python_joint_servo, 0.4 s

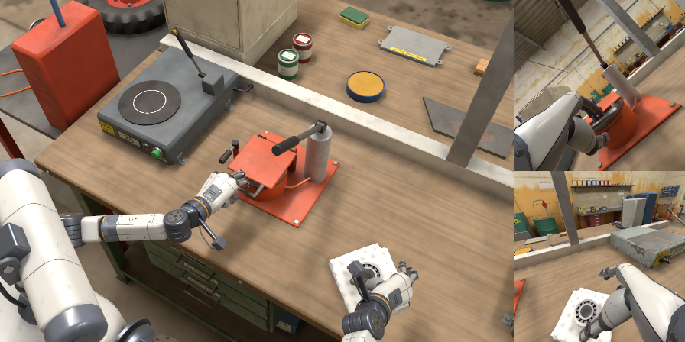R joints 41 86 -62 97 -139 19 -77, 514 -407 139, 51 43 -75, 72 -69 9, 96, tips 15 -13 123, 24 105 125, 6 106 126, -10 40 66, -22 39 60. L joints 36 19 -63 95 -31 -56 71, 566 3 102, 66 -3 -75, -74 15 -65, 25, tips 15 -27 124, 24 -66 125, 6 -67 125, -10 -39 64, -21 -39 58. Torso joints 656. Camera -48 -449 1188, 51 33 -80, 52 -85 -2
right.servo_j([0.720, 1.507, -1.078, 1.691, -2.429, 0.334, -1.350])
right.gripper.move(0.096)
right.move_thumb(0.015, -0.013, 0.123)
right.move_index(0.024, 0.105, 0.125)
right.move_middle(0.006, 0.106, 0.126)
right.move_ring(-0.010, 0.040, 0.066)
right.move_little(-0.022, 0.039, 0.060)
left.servo_j([0.637, 0.339, -1.099, 1.653, -0.540, -0.980, 1.234])
left.gripper.move(0.025)
left.move_thumb(0.015, -0.027, 0.124)
left.move_index(0.024, -0.066, 0.125)
left.move_middle(0.006, -0.067, 0.125)
left.move_ring(-0.010, -0.039, 0.064)
left.move_little(-0.021, -0.039, 0.058)
torso.move(0.656)

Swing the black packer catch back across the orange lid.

right.move_index(0.024, 0.106, 0.124)
right.move_middle(0.006, 0.106, 0.125)
right.move_little(-0.021, 0.039, 0.060)
left.servo_j([0.636, 0.340, -1.099, 1.650, -0.541, -0.977, 1.236])
left.gripper.move(0.028)
left.move_thumb(0.015, -0.024, 0.125)
left.move_index(0.024, -0.069, 0.125)
left.move_middle(0.006, -0.070, 0.125)
left.move_ring(-0.010, -0.040, 0.065)
left.move_little(-0.020, -0.038, 0.059)
